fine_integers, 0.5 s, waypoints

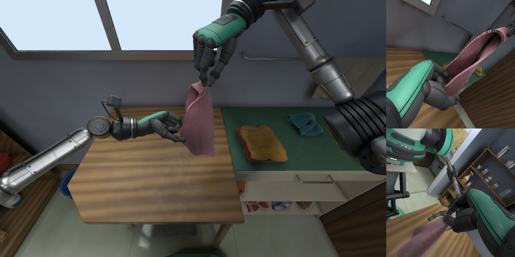R 440 -33 1202, -15 21 -97, -56 79 26, 0, tips 18 40 123, 17 54 124, 7 45 63, -10 43 56, -22 42 51. L 426 25 1040, -31 -88 -36, -94 34 0, 18, tips 15 -24 124, 15 -70 125, 6 -44 74, -10 -40 66, -22 -39 60. Base. Head 0 41. Camera 109 0 1375, 71 0 -70, 0 -100 0
43958,-3288,120226,9272,-28963,-3849,0,1831,4039,12334,1653,5446,12409,692,4450,6306,-993,4260,5578,-2154,4159,5077,42577,2469,104031,11720,-16605,7969,1831,1500,-2358,12414,1507,-7025,12502,634,-4353,7448,-1003,-4021,6589,-2161,-3863,5965,0,0,0,-4,7225

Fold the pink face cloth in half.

43955,-3286,120237,9284,-28960,-3849,0,1956,7218,10625,2291,2535,10770,690,4457,6305,-1009,4284,5543,-2113,4159,5079,43011,3124,100579,11155,-17024,7479,1827,1515,-2359,12415,1467,-7040,12507,578,-4350,7438,-1013,-3972,6598,-2136,-3860,5971,0,-7,1,-10,7225
